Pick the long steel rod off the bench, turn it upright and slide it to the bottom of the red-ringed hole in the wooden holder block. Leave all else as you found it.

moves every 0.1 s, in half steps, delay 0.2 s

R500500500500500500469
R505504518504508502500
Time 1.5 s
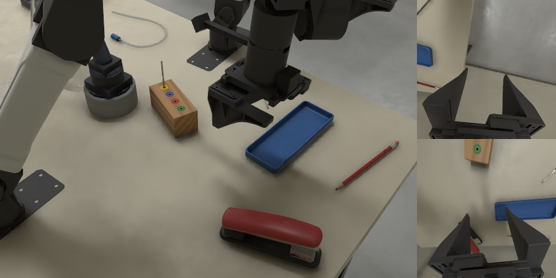C544 R510616389498600501558500582075 L571611455499600499559501581075

R516512545510520504500
R529520579516536509500
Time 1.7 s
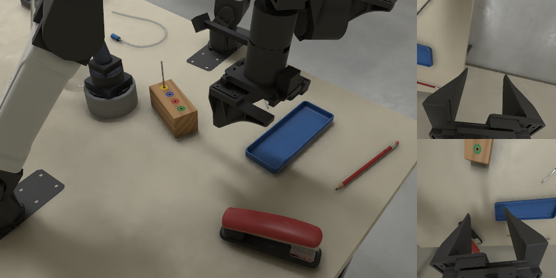C544 R510616389498600501558500582060 L571611455499600499559501581075

R543530612523552513500
R548540642529564517500
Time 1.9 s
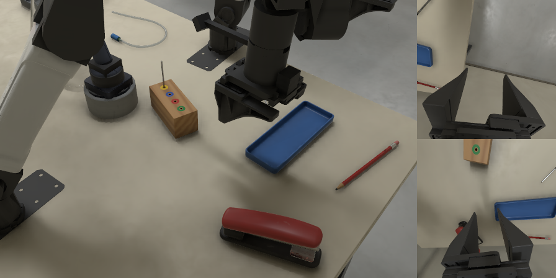C544 R510616390498600501560500580044 L571611455499600499559501581075

R545550660535572523500
R543550670537578526500
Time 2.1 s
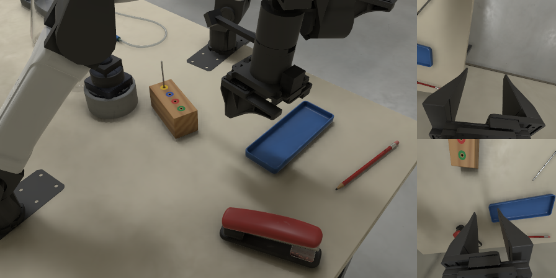C544 R514617395498600506567497575044 L571611455499600499559501581075

R547548678539584526500
R549544678539584524500
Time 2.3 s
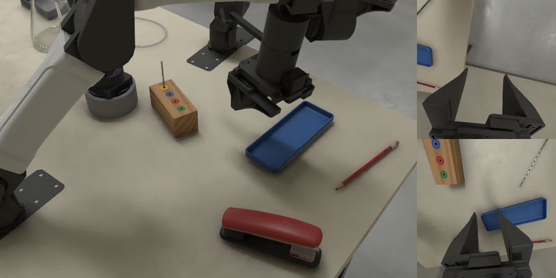C544 R516620405495599512576496565044 L571611455499600499559501581075

R551538676539582522500
R547532658535574520500
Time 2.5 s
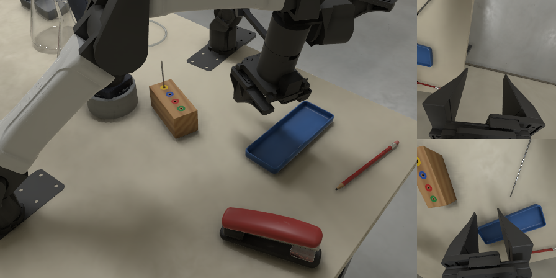C544 R518624415493598520585496552044 L571611455499600499559501581075

R544526634531564517500
R540518602525550513500
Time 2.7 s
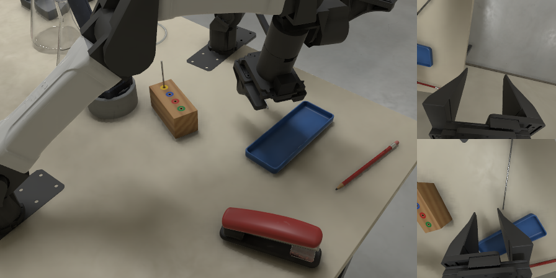C544 R520627425492596527592497538044 L571611455499600499559501581075

hold
hold
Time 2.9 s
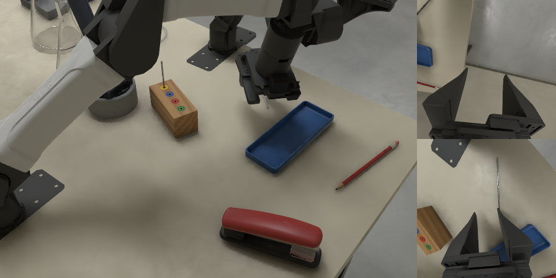C544 R522629433493594534597498526044 L571611455499600499559501581075

hold
hold
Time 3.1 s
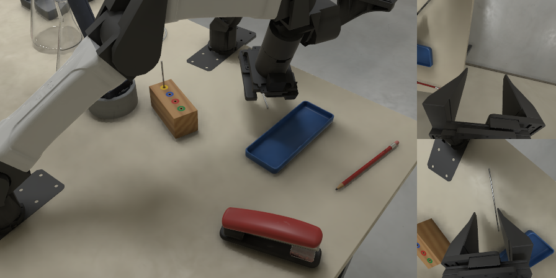C544 R524629437494592538598500518044 L571611455499600499559501581075

hold
hold
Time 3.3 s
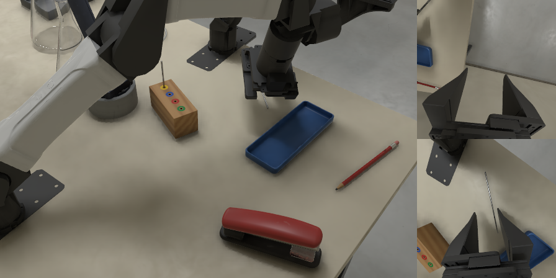C544 R525629438494592539599500515044 L571611455499600499559501581075

hold
R499530522506496502480
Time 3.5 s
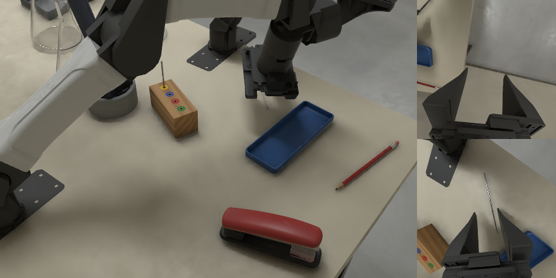C544 R525629439495592539599500514044 L571611455499600499559501581075

R495552532508492502500
R496568542512488501500
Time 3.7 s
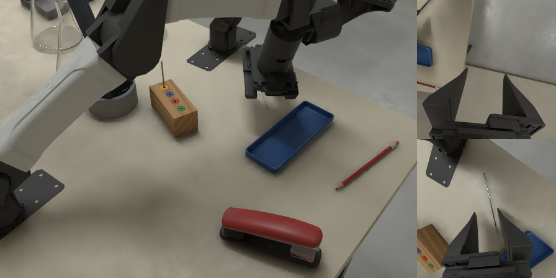C544 R525629439495592539599500514042 L571611455499600499559501581075

R496580548512488501500
R494584544510488500500
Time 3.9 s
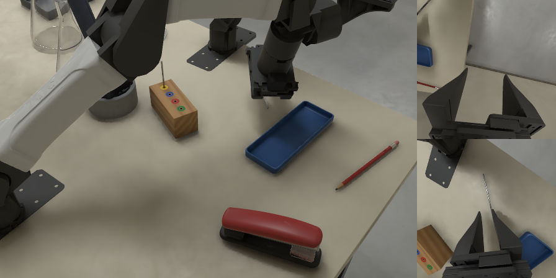C544 R526629440495591541599499514024 L571611455499600499559501581075

R492576536508490502500
R493562526
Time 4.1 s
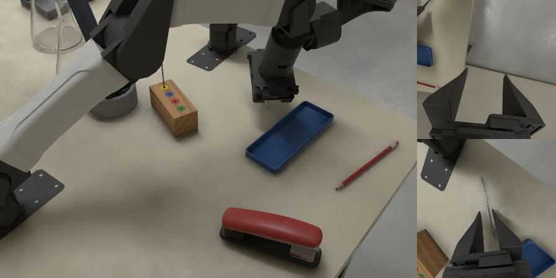C544 R526633442495590543599498516024 L571611455499600499559501581075

R495554522
R495556520506494502500
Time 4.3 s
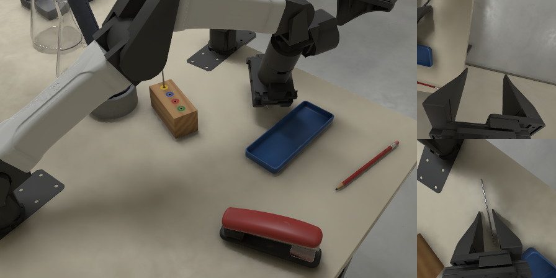C544 R526636443495590543599498517024 L571611455499600499559501581075

hold
R491556518504494502476
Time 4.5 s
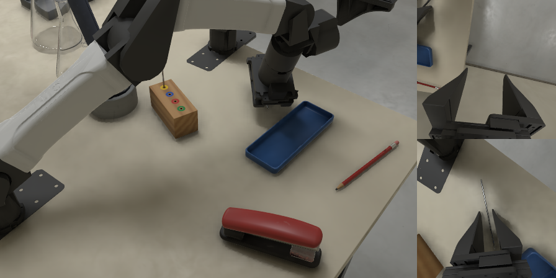C544 R526636444495590544598497517024 L571611455499600499559501581075

hold
hold
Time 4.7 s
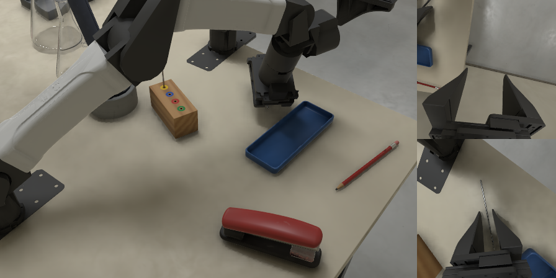C544 R527636444495590544598497517024 L571611455499600499559501581075

hold
hold
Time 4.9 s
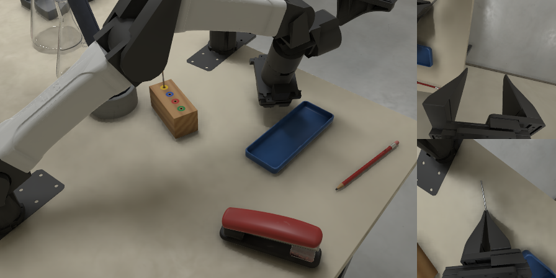C544 R528636445498589546598494517002 L571611455499600499559501581075

hold
R486504499496494500500
R490458490496492492500
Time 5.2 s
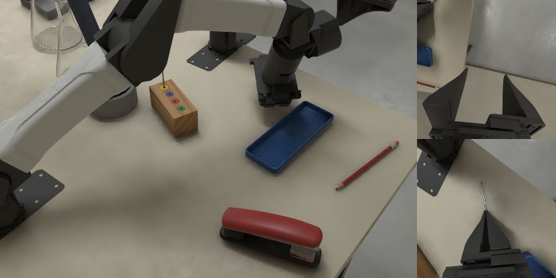C544 R528636445497588547598493517002 L571611455499600499559501581075

R485436481493480478500
R473420473490468464500
R461412464486456447500
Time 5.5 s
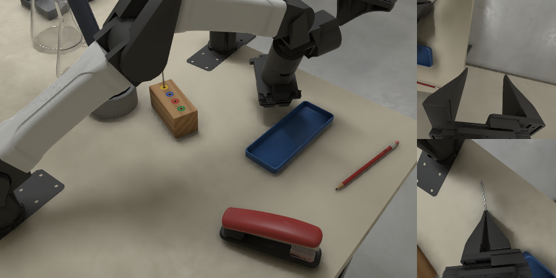C544 R528635445498588547598493518001 L571611455499600499559501581075

R452410460485446433500
R448420460483438423500
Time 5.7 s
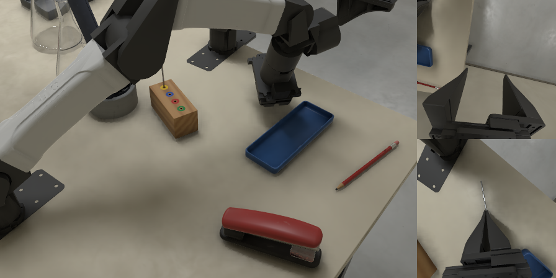C544 R527633443499589545597490523001 L571611455499600499559501581075

R448436462481432417500
R452450460480430413500
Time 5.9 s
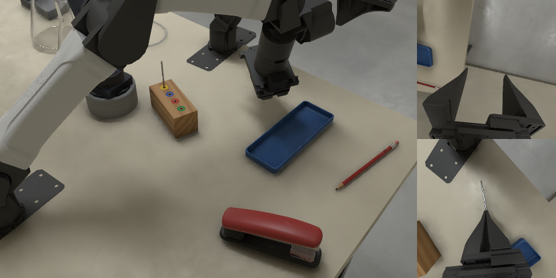C544 R524628440502590543594483530001 L571611455499600499559501581075

R458454458480430411500
R462452456482430411500
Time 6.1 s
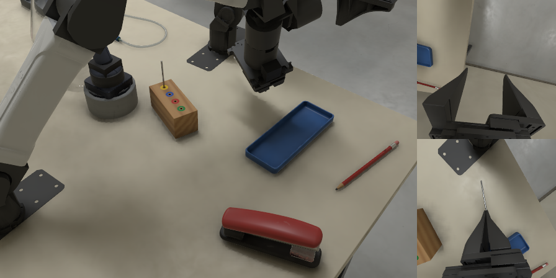C544 R518623437512591541584469545001 L571611455499600499559501581075

R466448459482430409500
R468444459482428409500
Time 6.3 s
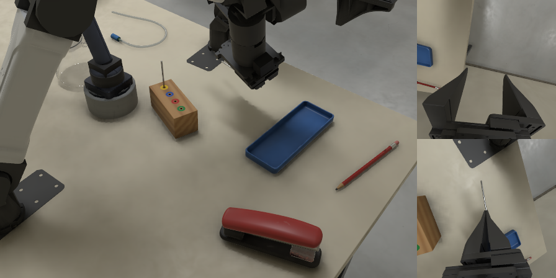C544 R513622434520590539571460557001 L571611455499600499559501581075

R468442461482428409500
R466444461480428409500
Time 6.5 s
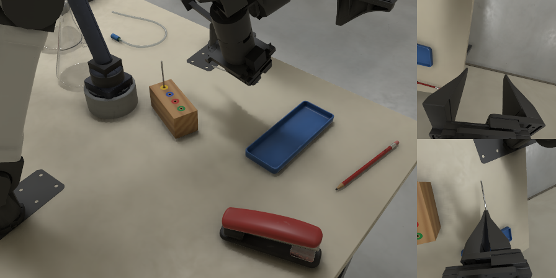C544 R510619430529587539556452567001 L571611455499600499559501581075

R462448460480428409500
R460448458480428411500
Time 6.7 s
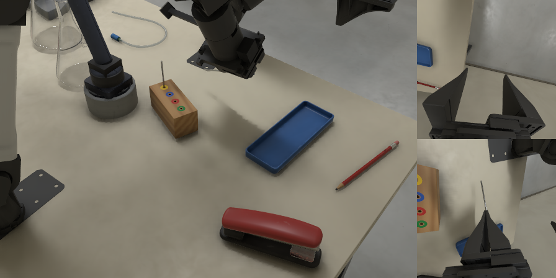C544 R507616427537583541537446576001 L571611455499600499559501581075

R456450458480430411500
R456448458480430411500
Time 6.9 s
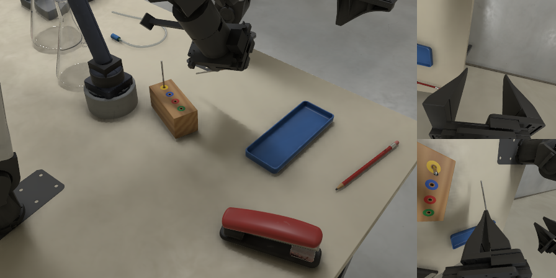C544 R503614424545578544516445582001 L571611455499600499559501581075

R454448460480430411500
R451448464480428413500
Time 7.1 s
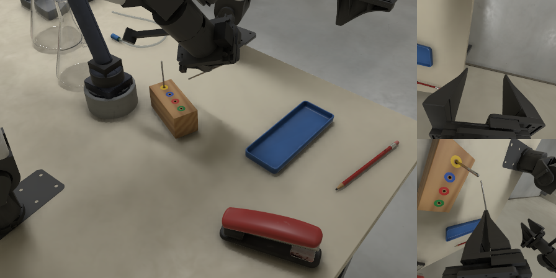C544 R500611421551572547496447585001 L571611455499600499559501581075

R449448468480426413500
R447450468480426415500
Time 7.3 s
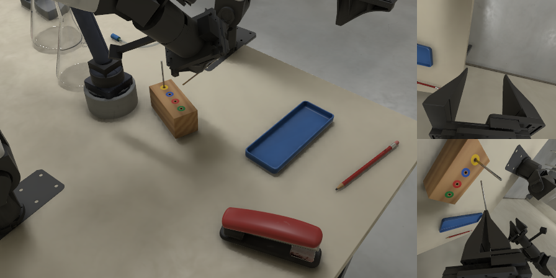C544 R496609417556565551477453585001 L571611455499600499559501581075

R447454468479428417500
R451468470479432421500
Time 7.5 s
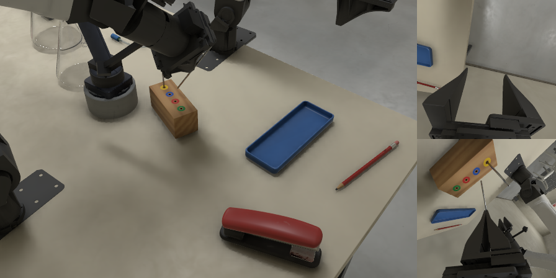C544 R492606414559557557458462582001 L571611455499600499559501581075

R457482472481440429500
R469504479484452443500
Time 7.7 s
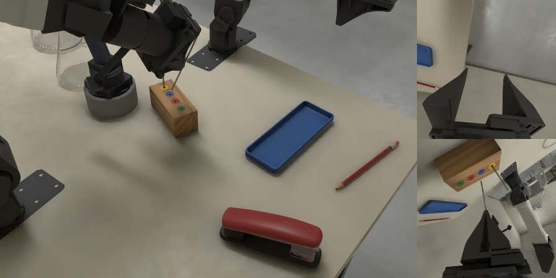C544 R488603412559550563441474576001 L571611455499600499559501581075

R477520487488464457500
R486522493491474470500
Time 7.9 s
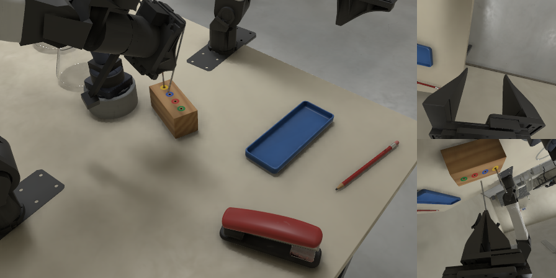C544 R485602410558544568429486569001 L571611455499600499559501581075

hold
hold
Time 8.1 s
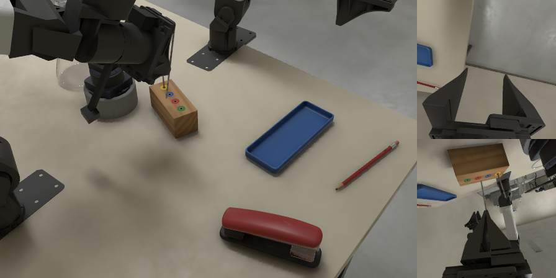C544 R483603409556541571423494564001 L571611455499600499559501581075

R504492502
hold
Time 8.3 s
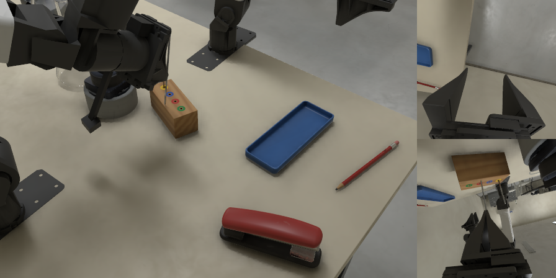C544 R483606408555542572421497562001 L571611455499600499559501581075

hold
hold
